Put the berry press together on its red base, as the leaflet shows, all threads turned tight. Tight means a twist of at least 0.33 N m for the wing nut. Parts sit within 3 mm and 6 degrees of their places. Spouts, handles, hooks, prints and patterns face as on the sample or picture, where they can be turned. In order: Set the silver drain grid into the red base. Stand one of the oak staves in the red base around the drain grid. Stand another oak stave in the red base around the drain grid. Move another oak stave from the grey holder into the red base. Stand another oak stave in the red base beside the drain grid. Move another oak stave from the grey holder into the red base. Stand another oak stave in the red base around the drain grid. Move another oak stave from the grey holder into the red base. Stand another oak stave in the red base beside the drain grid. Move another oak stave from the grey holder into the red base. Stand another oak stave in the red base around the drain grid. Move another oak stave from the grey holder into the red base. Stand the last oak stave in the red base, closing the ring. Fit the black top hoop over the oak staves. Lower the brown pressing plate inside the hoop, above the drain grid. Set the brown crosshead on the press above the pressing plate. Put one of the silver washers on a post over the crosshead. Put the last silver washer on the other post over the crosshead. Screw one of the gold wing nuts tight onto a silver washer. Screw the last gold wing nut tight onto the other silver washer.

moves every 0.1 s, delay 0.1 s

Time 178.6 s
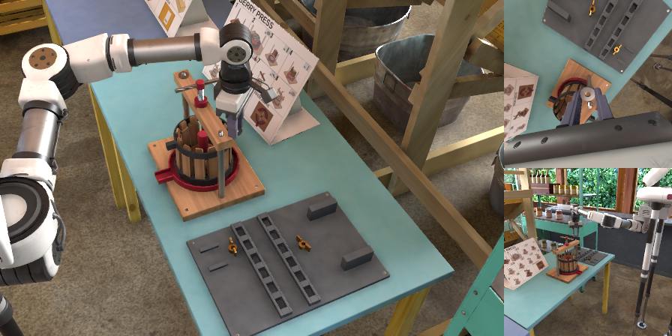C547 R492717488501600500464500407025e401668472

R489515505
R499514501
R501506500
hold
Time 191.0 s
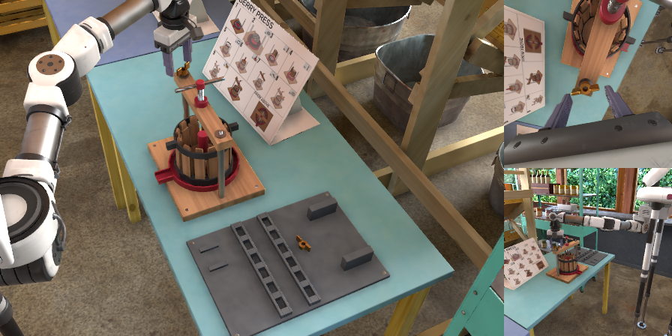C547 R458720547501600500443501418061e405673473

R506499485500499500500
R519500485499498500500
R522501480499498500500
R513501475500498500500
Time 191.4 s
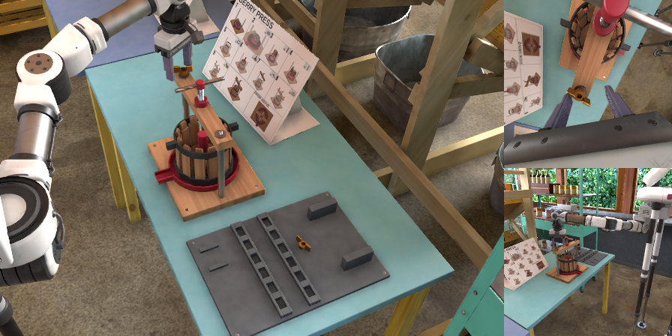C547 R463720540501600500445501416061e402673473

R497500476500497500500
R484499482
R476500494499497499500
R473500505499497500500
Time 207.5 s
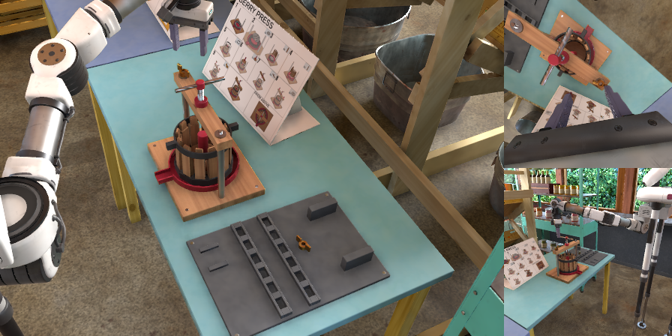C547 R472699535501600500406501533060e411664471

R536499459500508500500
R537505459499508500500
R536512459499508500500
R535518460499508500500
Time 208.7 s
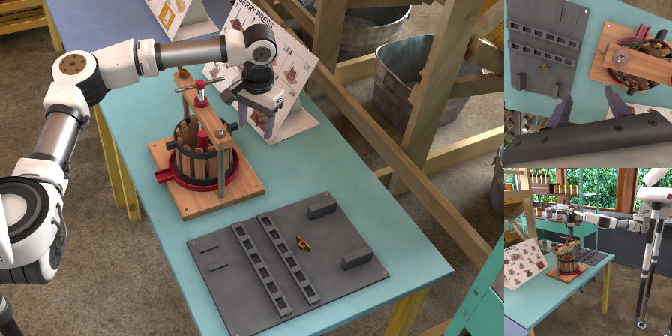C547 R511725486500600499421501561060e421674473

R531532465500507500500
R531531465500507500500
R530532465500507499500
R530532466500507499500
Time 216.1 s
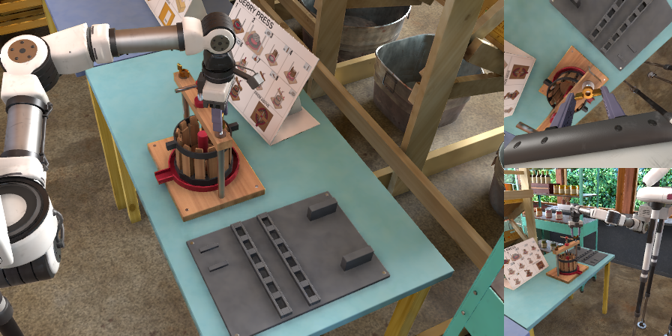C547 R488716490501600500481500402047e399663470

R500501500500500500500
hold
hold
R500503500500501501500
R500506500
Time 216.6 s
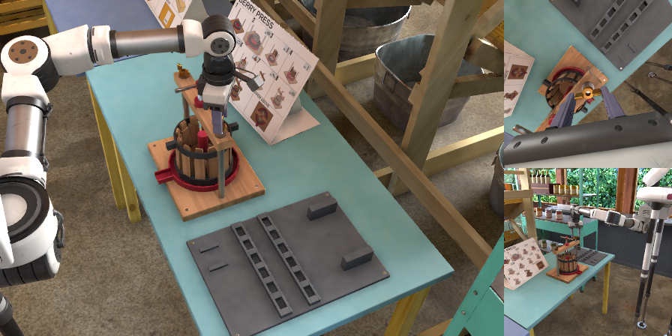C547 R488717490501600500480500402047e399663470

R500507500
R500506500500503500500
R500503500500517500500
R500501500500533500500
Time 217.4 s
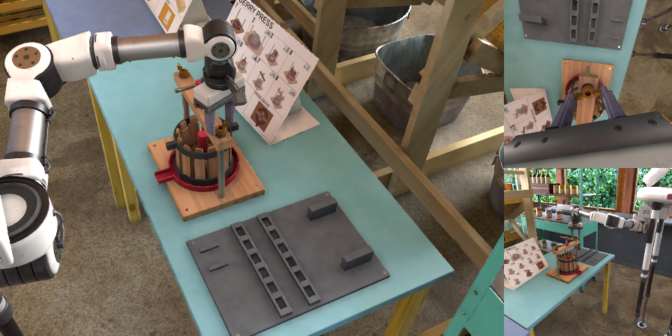C547 R487719490500600500416500446047e399669472

R500502500499550500500
R500502500500542500500
R500501500500526501500
hold
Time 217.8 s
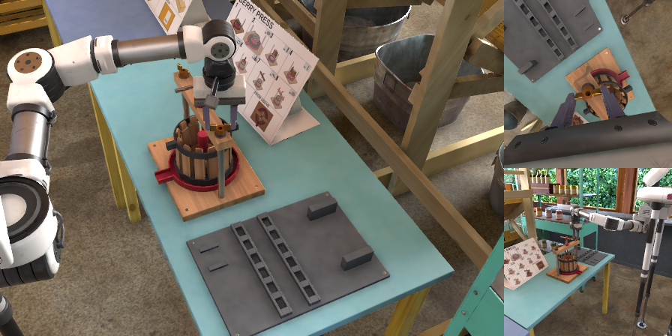C547 R487719490500600500400500502047e399672473

R500501500500502501500
hold
hold
R500502500500500501514
hold
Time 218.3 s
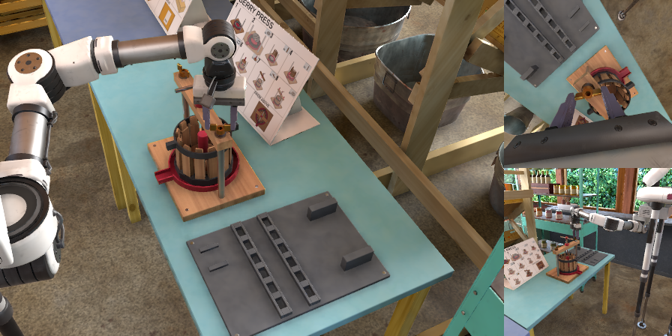C547 R487719490500600500400500503047e399672473

hold
hold
R500500500
hold
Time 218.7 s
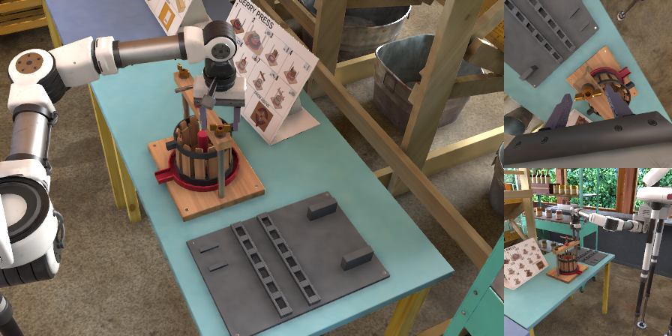C547 R488720490500600500400500504061e399672473

R500499501
R499499508
R497499514
R491499511
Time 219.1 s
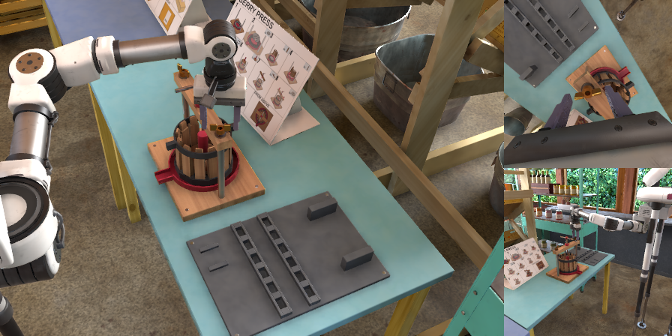C547 R487719493499600500400499503061e400672473

R487500501500499500500
R491500486500493499500
R498500474500487499500
R497500469500485500500
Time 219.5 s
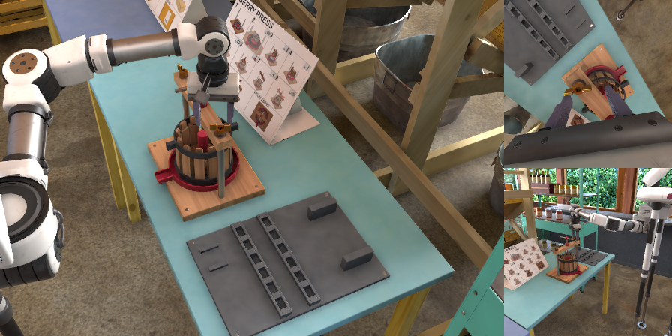C547 R484719491500600500400500497061e395671472

R490500472500484501500
R483500483499484500500
R480500495499484500500
R481500508499483500500
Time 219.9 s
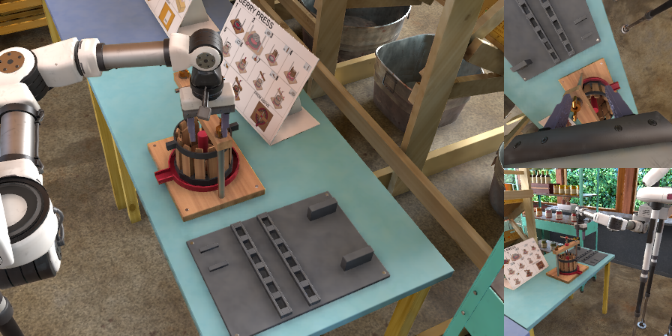C547 R479720482500600500403500475061e388670470

R485500517500483500500
R493500522500483500500
R502500522500483501500
R514500516500484501500
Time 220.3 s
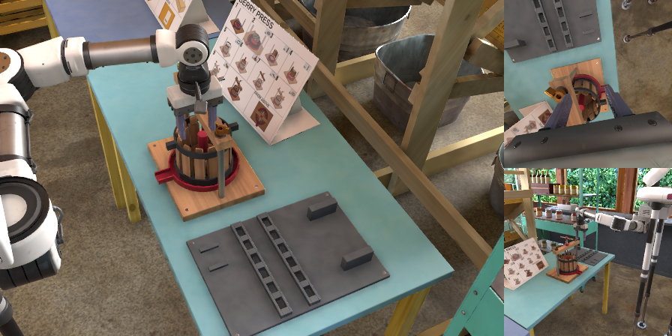C547 R474719489500600499412500452061e387669470

R523501506501484500500
R527501495501483500500
R528500485501483500500
R523500477500484499500
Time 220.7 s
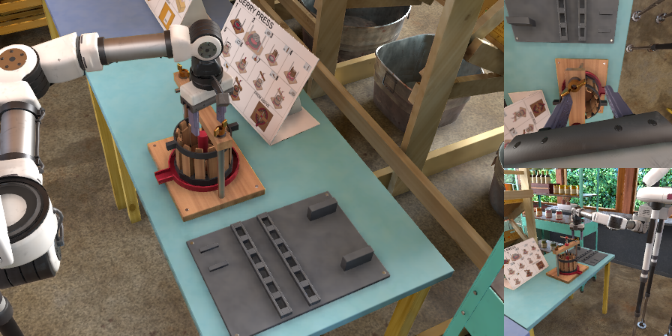C547 R483720489499600499426499433061e396667471

R515501472500485499500
R503500474500484499500
R492500479500484500500
R483500488500484500500
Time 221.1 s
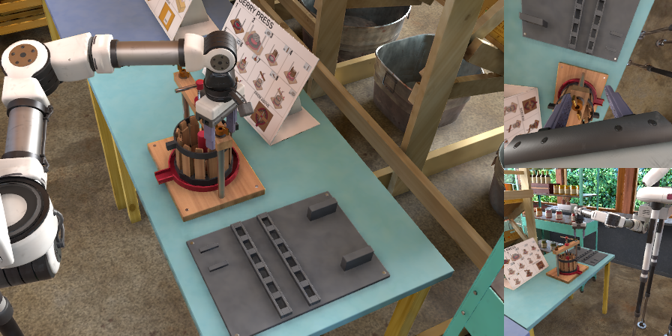C547 R487720479500600500444500417061e396664470

R478500498500484500500
R479500508499484500500
R483500516499483500500
R495500521500483500500
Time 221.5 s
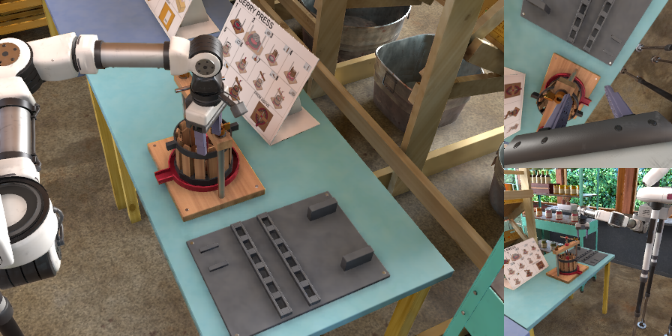C547 R480720479500600499464500407061e389663468

R507500521500484500500
R520500517500484501500
R529501511501483501500
R533501501501483500500
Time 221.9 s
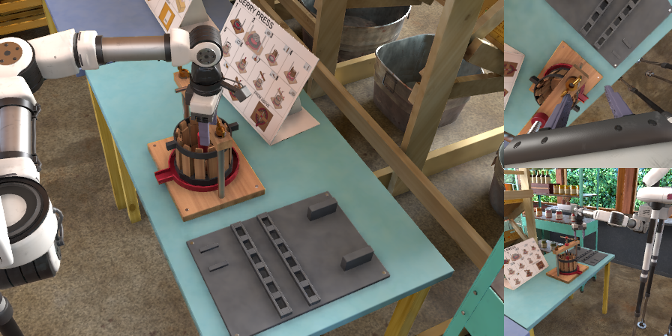C547 R484720487500600499487499401061e397662470

R532501492501484499500
R523500484501485499500
R513500480500484500500
R499500479500484500500e496499499
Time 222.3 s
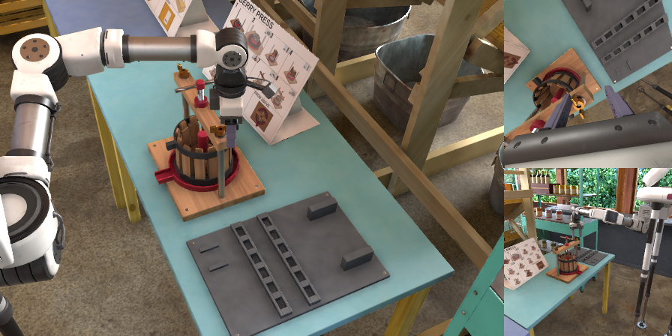C547 R495720483500600500510500401061e405660470

R489500482500484500500e487507501
R480500490500484500500
R477500498500484500500
R480500508500483500500
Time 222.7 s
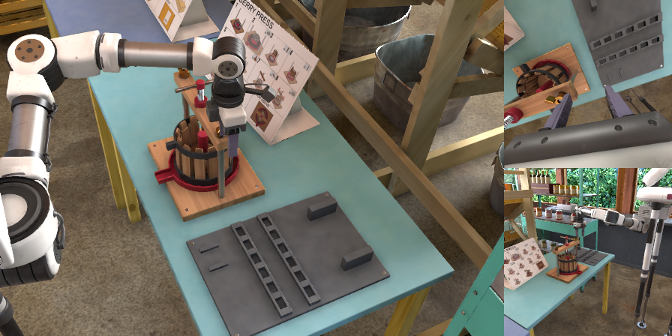C547 R490720477500600500533500406061e398661469

R488500517500483500500
R500501524500483500500
R510501528500484500500
R520500525500484500500
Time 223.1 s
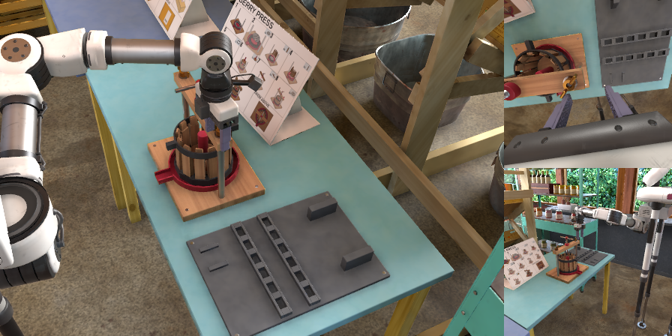C547 R487720484500600500554500416061e398661469

R527500519500484500500
R529501508501484500500
R526501498501484500500
R517500487501484500500
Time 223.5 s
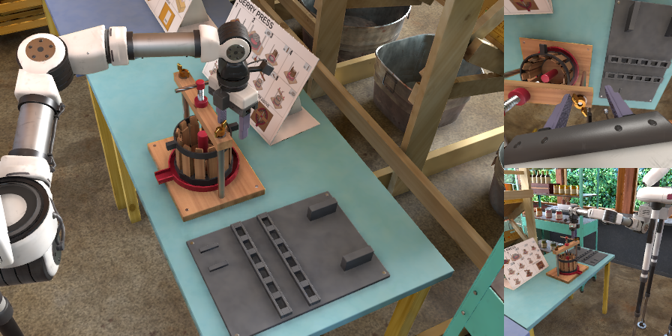C547 R497721490500600500573500431061e410661470

R508500480500484500500e503503501
R496500478500484500500e491507502
R487500481500484500500e483505501
R481500489500484499500e479498498
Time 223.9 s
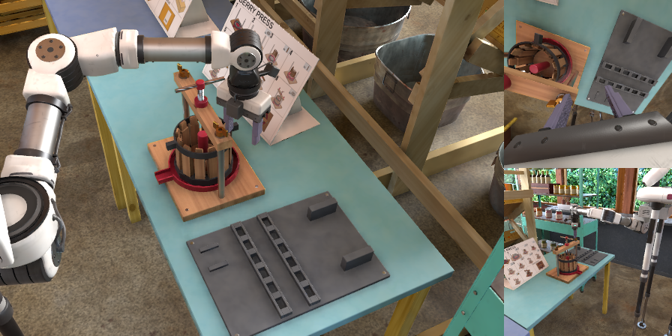C547 R499721483499600500586500450061e408662471

R480500500500483500500
R483500514500483500500
R487500522500485500500
R491500522500490500500
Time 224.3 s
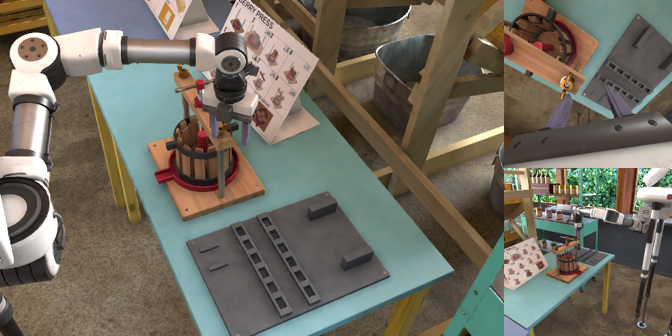C547 R492721484500600500596500471061e402661470

R494500517
R493500511
R490500505
R492500501
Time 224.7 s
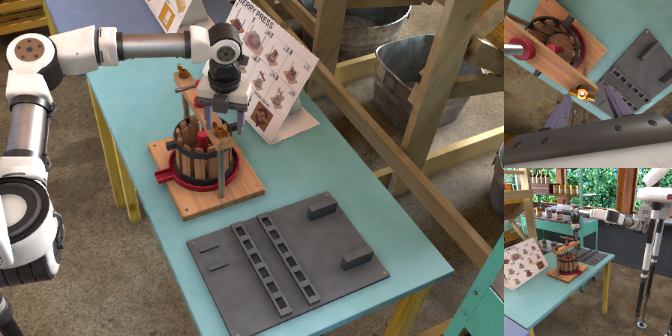C547 R489721490500600500597500477061e400661470

R497500500
hold
R500500500500500500470
R500500500
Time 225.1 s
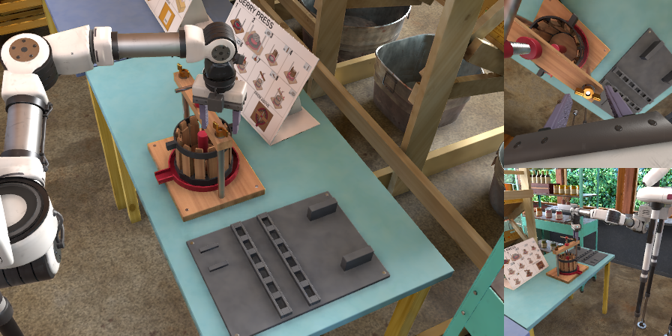C547 R488721491500600500597500477061e399661470

hold
hold
hold
hold
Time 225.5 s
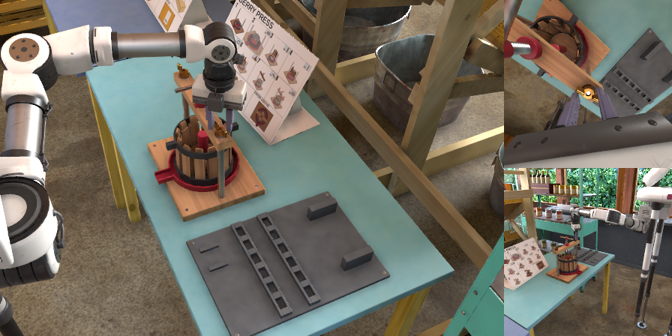C547 R487721491500600500597500477031e399661470

hold
hold
R500500500500513500500
R500500500500526500500
R500500500500535500500
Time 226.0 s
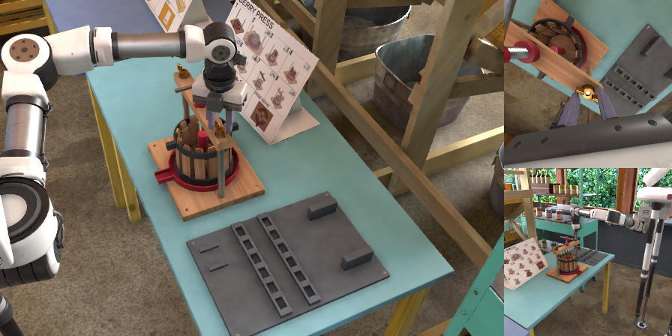C547 R487721490500600500592500461031e399662470

R500500501500539500500
R500500500500541500500
R500500500500541500500
R500500500500538500500
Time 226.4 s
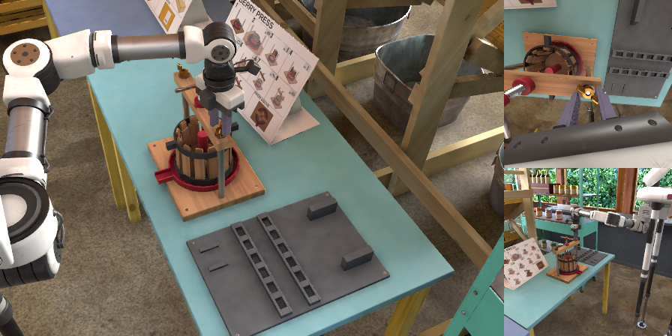C547 R487721490500600500556500417031e399666471

R501500500500533500500
R500500500500521500500
hold
hold
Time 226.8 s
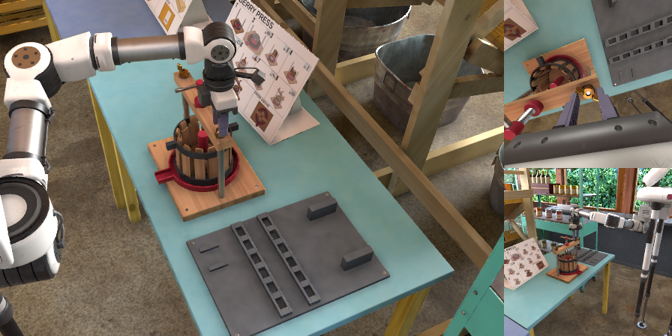C547 R488721491501600500531500405033e398667471

hold
R500500500500503501512
hold
hold
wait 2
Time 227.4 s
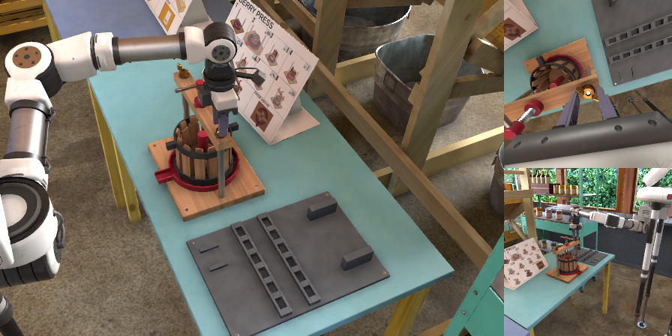C547 R488721491500600500531500405043e399667471

hold
R500495500
R500485500
R500475500
